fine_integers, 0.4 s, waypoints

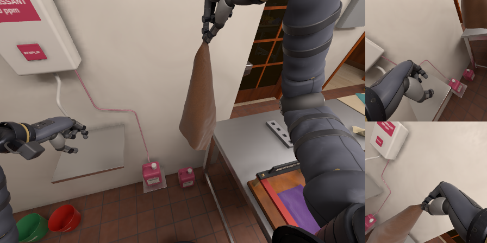R 521 -191 583, 35 12 -93, 88 29 37, 0, tips 15 41 125, 17 51 126, 6 45 62, -10 43 56, -22 42 51. L 490 220 317, 15 -9 -99, -85 50 -17, 20, tips 15 -22 124, 15 -72 126, 6 -43 74, -10 -40 66, -21 -39 59. Base. Head -15 45. Camera 131 -22 696, 68 -18 -71, -26 -97 0
52140,-19108,58308,16855,23402,4519,0,1450,4107,12527,1664,5147,12564,632,4494,6244,-1042,4339,5567,-2196,4198,5080,49038,21982,31677,-15206,26433,-2303,2045,1467,-2208,12423,1528,-7156,12555,649,-4349,7410,-988,-4003,6586,-2133,-3874,5920,0,0,0,-2623,7839

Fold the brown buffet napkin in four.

51905,-19009,58427,16847,23379,4521,0,1560,5535,12050,1856,3825,12082,632,4495,6283,-1063,4372,5540,-2132,4124,5107,48833,21952,31707,-15194,26417,-2339,2017,1488,-2158,12419,1521,-7163,12552,645,-4352,7404,-990,-4010,6618,-2110,-3875,5922,5006,-82,-204,-2604,7839
